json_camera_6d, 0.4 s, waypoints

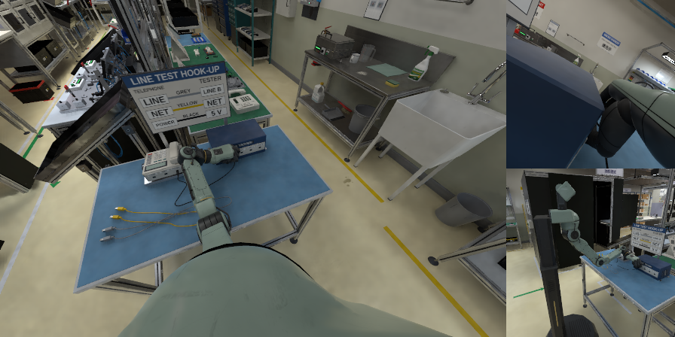R -101 -52 915, 40 34 85, 84 -50 -20, 0, tips 21 44 128, 25 66 131, 8 54 76, -14 51 67. Base. Head -12 50. Camera 716, 0 -64 -77
{"arm": {"position": [-0.101, -0.052, 0.915], "rotation": [-0.363, -0.796, 0.483, 0.841, -0.504, -0.197], "gripper": 0.000, "thumb": [0.021, 0.044, 0.128], "index": [0.025, 0.066, 0.131], "middle": [0.008, 0.054, 0.076], "ring": [-0.014, 0.051, 0.067]}, "base": [0.000, 0.000, 0.000], "head": [-0.201, 0.878]}

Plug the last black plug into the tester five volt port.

{"arm": {"position": [-0.103, -0.059, 0.919], "rotation": [-0.363, -0.797, 0.482, 0.842, -0.503, -0.197], "gripper": 0.000, "thumb": [0.027, 0.063, 0.117], "index": [0.029, 0.047, 0.117], "middle": [0.008, 0.054, 0.076], "ring": [-0.014, 0.051, 0.067]}, "base": [0.000, 0.000, 0.000], "head": [-0.201, 0.878]}
